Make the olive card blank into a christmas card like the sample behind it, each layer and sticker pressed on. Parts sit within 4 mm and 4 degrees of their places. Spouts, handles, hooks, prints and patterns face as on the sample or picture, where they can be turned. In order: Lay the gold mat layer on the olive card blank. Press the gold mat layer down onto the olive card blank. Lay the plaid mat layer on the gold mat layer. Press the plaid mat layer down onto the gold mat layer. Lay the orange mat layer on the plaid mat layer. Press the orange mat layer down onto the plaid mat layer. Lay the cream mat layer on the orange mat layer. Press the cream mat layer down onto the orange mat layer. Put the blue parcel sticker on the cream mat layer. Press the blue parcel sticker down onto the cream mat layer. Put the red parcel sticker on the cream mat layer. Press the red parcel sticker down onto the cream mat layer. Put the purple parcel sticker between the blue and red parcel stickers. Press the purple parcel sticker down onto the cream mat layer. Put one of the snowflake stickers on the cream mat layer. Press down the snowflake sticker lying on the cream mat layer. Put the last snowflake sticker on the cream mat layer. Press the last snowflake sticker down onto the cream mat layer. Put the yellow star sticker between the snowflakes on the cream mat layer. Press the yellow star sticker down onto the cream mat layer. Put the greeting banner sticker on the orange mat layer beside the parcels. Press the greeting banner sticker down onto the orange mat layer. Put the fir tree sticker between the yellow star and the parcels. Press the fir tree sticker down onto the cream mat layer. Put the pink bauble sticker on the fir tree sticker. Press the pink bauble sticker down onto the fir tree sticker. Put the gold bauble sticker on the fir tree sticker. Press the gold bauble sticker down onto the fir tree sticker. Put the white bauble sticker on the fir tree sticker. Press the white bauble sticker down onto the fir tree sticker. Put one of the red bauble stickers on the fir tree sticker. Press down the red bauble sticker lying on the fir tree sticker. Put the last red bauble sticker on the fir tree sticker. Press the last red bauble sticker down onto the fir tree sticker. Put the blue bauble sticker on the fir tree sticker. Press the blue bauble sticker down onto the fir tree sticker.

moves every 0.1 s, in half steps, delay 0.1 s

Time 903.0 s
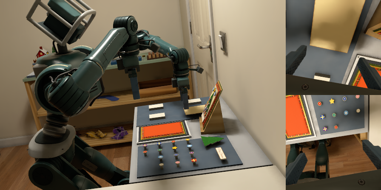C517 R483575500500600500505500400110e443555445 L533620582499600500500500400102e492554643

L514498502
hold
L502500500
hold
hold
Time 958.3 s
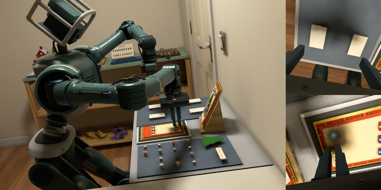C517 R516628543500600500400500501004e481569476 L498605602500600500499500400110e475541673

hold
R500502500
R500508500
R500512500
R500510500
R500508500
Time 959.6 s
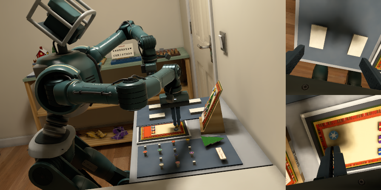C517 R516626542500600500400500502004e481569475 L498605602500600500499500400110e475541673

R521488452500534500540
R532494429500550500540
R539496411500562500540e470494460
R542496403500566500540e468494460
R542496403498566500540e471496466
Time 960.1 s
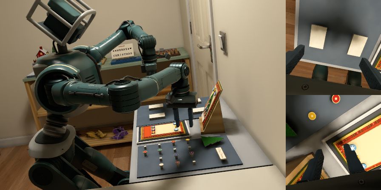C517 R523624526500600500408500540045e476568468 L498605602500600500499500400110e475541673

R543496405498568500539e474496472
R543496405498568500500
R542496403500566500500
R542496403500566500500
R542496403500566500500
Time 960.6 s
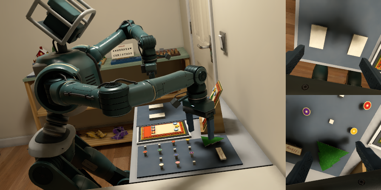C517 R535622498500600500453500588088e469567461 L498605602500600500499500400110e476541673

R543496405498566500500
R538496414498560500500
R532496429498548500500
R520498457498530500500
R509500480500514498500
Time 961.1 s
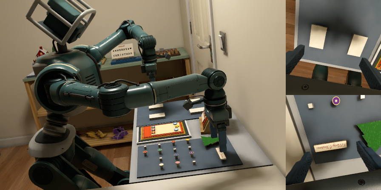C517 R544621479499600500499500600088e470567462 L498605602500600500499500400110e476541673

hold
hold
hold
hold
R500508500
R498518502
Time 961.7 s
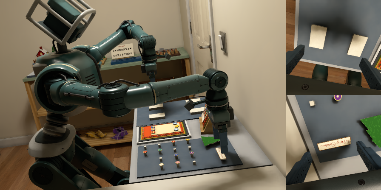C517 R544621478500600500500500600088e470567461 L498605602500600500499500400110e476541673

R496534503
R496542503500502500500
R496534501
R498516500
R500504500
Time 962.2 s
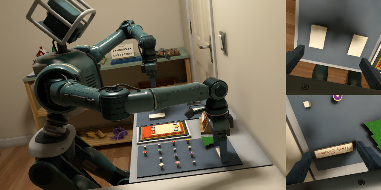C517 R543629479500600500501500600088e470570461 L498605602500600500499500400110e476541673

hold
R500500500500500500482
hold
R500500500
hold
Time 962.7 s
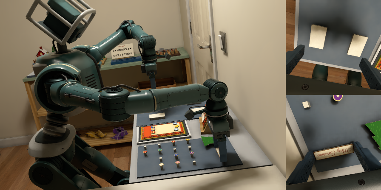C517 R543629479500600500501500600076e470570461 L498605602500600500499500400110e476541673

R500498500
R500494500
R500486502
R493482509
R483480519
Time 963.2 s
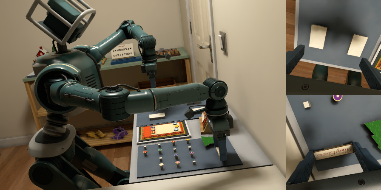C517 R543628479500600500501500600075e470570461 L498605602500600500499500400110e476541673

R462486542
R443492565500500502500
R429498581e477492479 Le498500500
R424500586
R422500586
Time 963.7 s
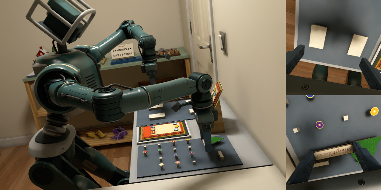C517 R530625493501600499501501600075e464568456 L498605602500600500499500400110e475541673

R422500586
R422500586
R422500586503500504500
R422500586
R422500586e521494517
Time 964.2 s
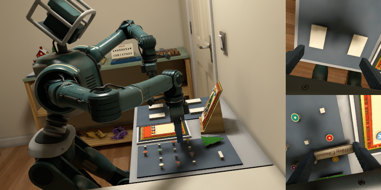C517 R512625513501600499501501600075e463568456 L498605602500600500499500400110e475541673

R424498586 Le502508502
R424498586500498502500
R425500582
R432500575
R451500554
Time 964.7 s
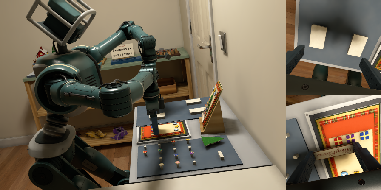C517 R493625535500600499500501600075e471568463 L498605602500600500499500400110e476542674

R472500530
R488500512
hold
hold
hold
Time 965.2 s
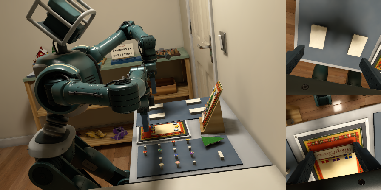C517 R485625543500600500500500600075e476568468 L498605602500600500499500400110e476542674

R500506500
R500512500
R498520500
R498524500500502500500e502504502
R498520500
hold
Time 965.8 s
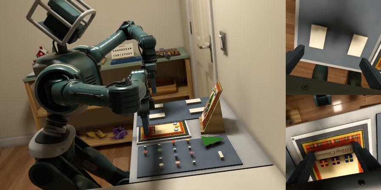C517 R485630543500600500501500600075e476569468 L498605602500600500499500400110e476542674

hold
R500500500500500500510
R500500500500500500506
hold
hold
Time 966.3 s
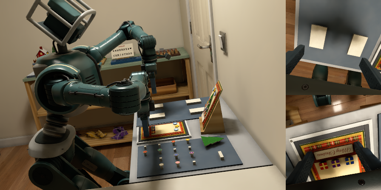C517 R485630543500600500501500600081e476569468 L498605602500600500499500400110e476542674

hold
R500494500
R500486500
hold
R500496500
hold
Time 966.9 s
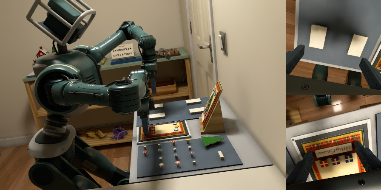C517 R485628543500600500501500600081e476569468 L498605602500600500499500400110e476542674

R500498500500500500460
R500498500500500500460
R500500500500500500460
hold
hold
hold
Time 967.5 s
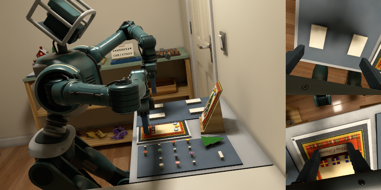C517 R485628543500600500501500600048e476568468 L498605602500600500499500400110e476542674

hold
hold
R500502500
R500508500
R500512500
R500510500
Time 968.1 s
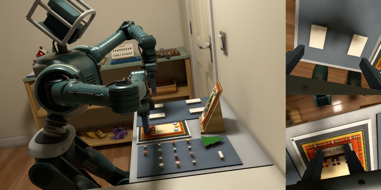C517 R485630543500600500501500600040e476569468 L498605602500600500499500400110e476542674

R500506500
hold
R500506500
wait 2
R500498500
R500490500
R502478500
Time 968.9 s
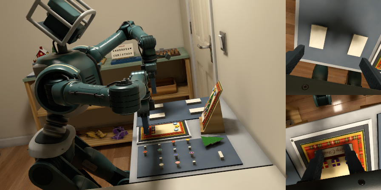C517 R485629543500600500501500600040e476569468 L498605602500600500499500400110e476542674

R505470495500500500531
R523476478
R541486460
R562494440
R576496428
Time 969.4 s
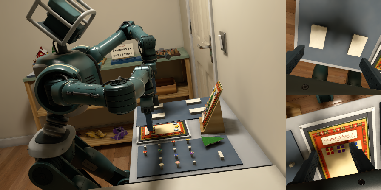C517 R493624536500600500501500600070e472567463 L498605602500600500499500400110e476542674

R586498425500500498500
R588496428
R591496432
R593496434e500496500
R596496437500498498500e507492507
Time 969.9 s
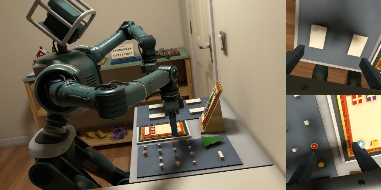C517 R516623517499600500501500600071e468567459 L498605602500600500499500400110e476542674

R598496441
R600496449
R593496456
R569498472
R542498484
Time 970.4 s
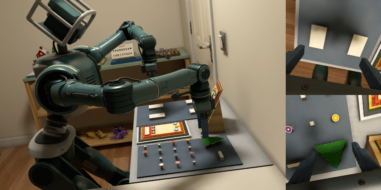C517 R539622504499600501501499600071e474567466 L498605602500600500499500400110e476542674

R519498495
hold
hold
R500500502
hold
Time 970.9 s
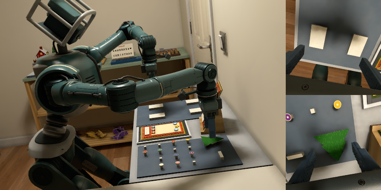C517 R541621504500600500501500600071e475567467 L498605602500600500499500400110e476542674

hold
R500500502
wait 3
R500508500
R500520502
R498536502
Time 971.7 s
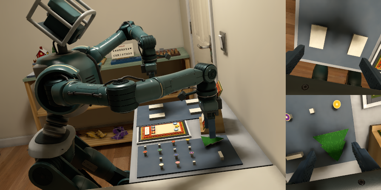C517 R541622504500600500500500600071e475567467 L498605602500600500499500400110e476542674

R496542501
R496532501
R498516500
hold
hold
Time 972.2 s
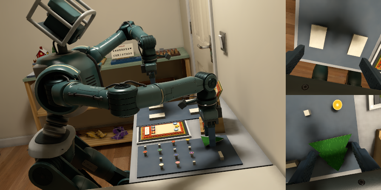C517 R541630504500600500500500600071e475570467 L498605602500600500499500400110e476542674

R500500500500500500482
hold
hold
hold
hold
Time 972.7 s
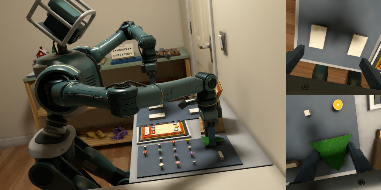C517 R541630504500600500500500600058e475570467 L498605602500600500499500400110e476542674

hold
R500498500
R500492500
R500486500
R490482503
R475480510
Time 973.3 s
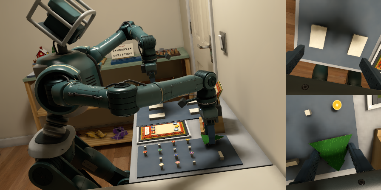C517 R540627505500600500500500600057e475569467 L498605602500600500499500400110e476542674

R449486526
R426492543
R412498560
R411498570e491492491
R417500579
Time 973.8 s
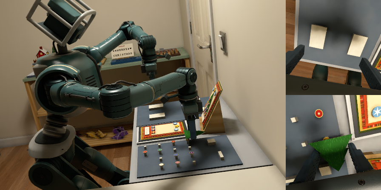C517 R522625516501600500500500600057e470568461 L498605602500600500499500400110e476542674

R422500586500500502500
R426502590
R435500591
R447500581
R461500562500500502500
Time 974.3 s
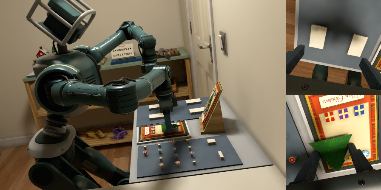C517 R504625539501600499500501600057e476568469 L498605602500600500499500400110e476542674

R477500536
R490498516
hold
hold
R502500500
hold
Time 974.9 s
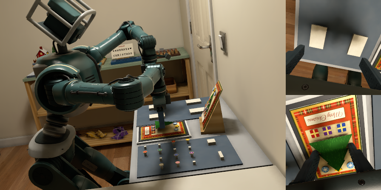C517 R501625543500600499501501600057e479568472 L498605602500600500499500400110e476542674

hold
hold
R500506500
R498512500
R498520498
R498522498
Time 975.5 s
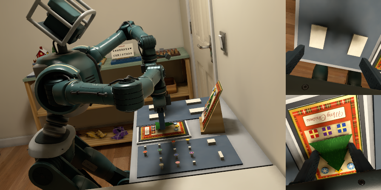C517 R501627543500600500500500600057e479568472 L498605602500600500499500400110e476542674

R498516498
R498508500500500500510
R500502500500500500506
R500500500
hold
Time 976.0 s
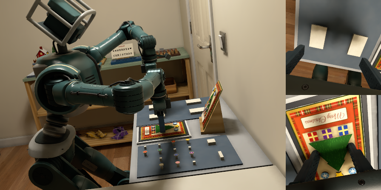C517 R501630543500600499500501600057e479570471 L498605602500600500499500400110e476542674

hold
hold
hold
R500494500
R500488500
R500490500
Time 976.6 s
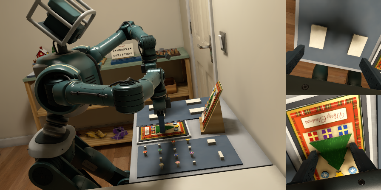C517 R501628543500600500500500600063e479570471 L498605602500600500499500400110e476542674

R500496500
hold
R500500500500500500460
R500500500500500500460
R500500500500500500460
R500500500500500500466
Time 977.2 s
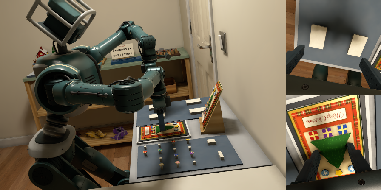C517 R501628543500600500500500600045e479569471 L498605602500600500499500400110e476542674

hold
hold
hold
hold
R500504500
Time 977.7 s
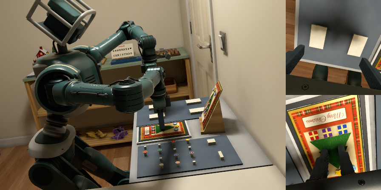C517 R501628543500600500500500600020e479569471 L498605602500600500499500400110e476542674

R500508500
R500512500
R500510500
R500508500
hold
hold
